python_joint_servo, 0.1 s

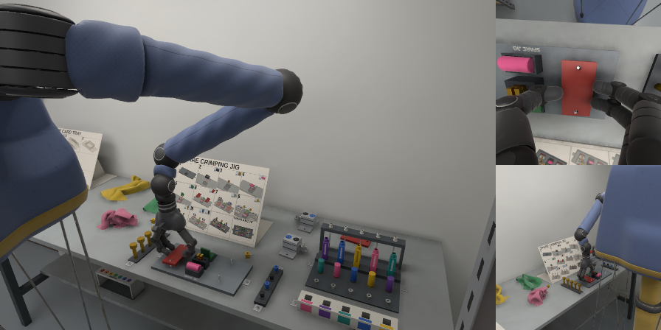R joints 78 29 -127 123 -63 -31 90, 449 -153 834, 0 -8 -100, 0 100 -8, 45, tips 0 -36 160, 15 31 161, -15 31 160. Torso joints 915. Base. Camera -276 -783 1543, 83 40 -38, 42 -91 -3
arm.servo_j([1.368, 0.514, -2.209, 2.138, -1.097, -0.534, 1.574])
arm.gripper.move(0.045)
arm.move_thumb(0.000, -0.036, 0.160)
arm.move_index(0.015, 0.031, 0.161)
arm.move_middle(-0.015, 0.031, 0.160)
torso.move(0.915)
base.move(0.000, 0.000, 0.000)

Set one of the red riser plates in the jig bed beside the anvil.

arm.servo_j([1.332, 0.533, -2.172, 2.127, -1.121, -0.549, 1.553])
arm.gripper.move(0.031)
arm.move_thumb(0.000, -0.024, 0.155)
arm.move_index(0.015, 0.023, 0.158)
arm.move_middle(-0.015, 0.021, 0.157)
